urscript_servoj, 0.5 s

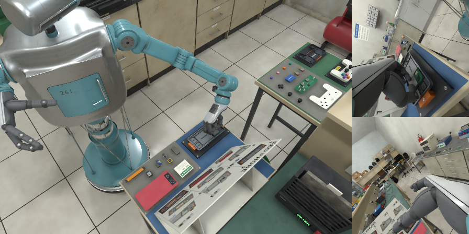R joints 84 35 -40 141 45 -98 148, 448 -67 428, 47 85 -23, 84 -51 -19, 96, tips 15 -12 123, 21 106 124, 4 106 125. L joints 6 50 20 89 87 -79 -93, 443 476 23, 39 8 -92, -29 96 -4, 4, tips 17 -33 106, 18 -60 107, 6 -44 74. Torso joints 310. Base. Camera 907 107 930, -54 22 -81, 40 91 -2
servoj([1.4720, 0.6094, -0.6946, 2.4623, 0.7888, -1.7061, 2.5777]) # right
rq_move(0) # right
set_thumb([0.015, -0.012, 0.123]) # right
set_index([0.021, 0.106, 0.124]) # right
set_middle([0.004, 0.106, 0.125]) # right
servoj([0.1003, 0.8691, 0.3489, 1.5556, 1.5103, -1.3870, -1.6294]) # left
rq_move(245) # left
set_thumb([0.017, -0.033, 0.106]) # left
set_index([0.018, -0.060, 0.107]) # left
set_middle([0.006, -0.044, 0.074]) # left
set_torso([0.310])
set_base([0.000, 0.000, 0.0000])

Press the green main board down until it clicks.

servoj([1.4760, 0.6023, -0.7009, 2.4564, 0.7846, -1.7080, 2.5773]) # right
servoj([0.1050, 0.8518, 0.3288, 1.5189, 1.4997, -1.3704, -1.6666]) # left
rq_move(255) # left
set_thumb([0.018, -0.036, 0.104]) # left
set_index([0.019, -0.055, 0.106]) # left
set_middle([0.006, -0.044, 0.069]) # left
